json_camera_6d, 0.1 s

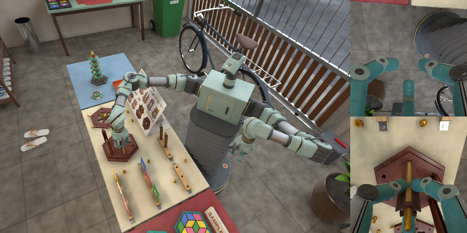R -313 165 1247, -7 65 75, -100 -8 -2, 8, tips 0 -11 146, 10 6 145, -12 7 146. L 329 202 1097, -7 65 76, -88 -40 26, 33, tips 0 24 147, 21 -12 147, -21 -12 147. Base. Camera 1241, 7 -65 -76
{"right": {"position": [-0.313, 0.165, 1.247], "rotation": [-0.041, 0.754, -0.655, -0.997, -0.076, -0.024], "gripper": 0.008, "thumb": [0.000, -0.011, 0.146], "index": [0.010, 0.006, 0.145], "middle": [-0.012, 0.007, 0.146]}, "left": {"position": [0.329, 0.202, 1.097], "rotation": [-0.471, 0.646, -0.600, -0.879, -0.398, 0.262], "gripper": 0.033, "thumb": [0.000, 0.024, 0.147], "index": [0.021, -0.012, 0.147], "middle": [-0.021, -0.012, 0.147]}, "base": [0.000, 0.000, 0.000]}

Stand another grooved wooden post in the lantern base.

{"right": {"position": [-0.314, 0.169, 1.252], "rotation": [-0.041, 0.754, -0.656, -0.997, -0.075, -0.024], "gripper": 0.020, "thumb": [-0.002, 0.012, 0.131], "index": [-0.017, -0.009, 0.123], "middle": [0.018, -0.012, 0.120]}, "left": {"position": [0.329, 0.202, 1.097], "rotation": [-0.471, 0.647, -0.600, -0.879, -0.399, 0.261], "gripper": 0.032, "thumb": [0.000, 0.024, 0.147], "index": [0.021, -0.012, 0.147], "middle": [-0.021, -0.012, 0.147]}, "base": [0.000, 0.000, 0.000]}
